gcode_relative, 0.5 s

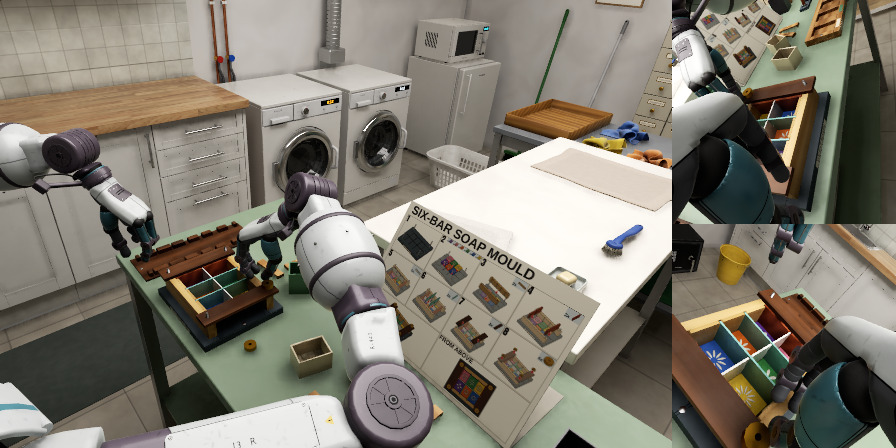R 718 -64 93, 0 0 -100, -14 99 0, 15, tips 23 46 150, 34 81 154, 9 81 154. L 565 173 133, 0 0 -100, -35 94 0, 15, tips 22 -33 153, 23 -82 155, 9 -54 93. Base. Camera 115 -647 728, 72 46 -52, 56 -83 4

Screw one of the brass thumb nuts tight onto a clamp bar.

T1 G91 G1 X-12.4 Y-21.7 Z0.8 A0.0 B0.0 C0.0 S34.0
T1 M100 (thumb) -0.1 -10.1 0.8
T2 G91 G1 X0.0 Y0.0 Z0.0 A0.0 B0.0 C0.0 S14.8
M100 (base) 0.0 -0.3 0.0
